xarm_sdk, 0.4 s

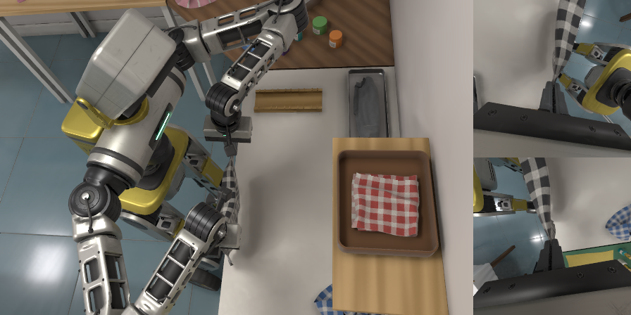R 302 -190 270, -10 5 -99, 97 25 -8, 2. L 242 51 270, -6 -9 -99, -97 -24 8, 2. Base. Camera 592 -376 1222, -30 38 -88, 92 34 -17
right.set_servo_cartesian([301.8, -190.5, 270.0, -175.3, -4.0, 104.0])
right.set_gripper_position(18)
left.set_servo_cartesian([241.5, 51.1, 270.0, 175.6, -4.0, -75.6])
left.set_gripper_position(19)
base.move(0.0, 0.0, 0.0)

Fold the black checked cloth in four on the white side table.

right.set_servo_cartesian([296.8, -191.7, 276.9, -174.9, -3.9, 103.9])
right.set_gripper_position(19)
left.set_servo_cartesian([236.2, 49.3, 277.4, 175.1, -3.8, -75.5])
left.set_gripper_position(21)
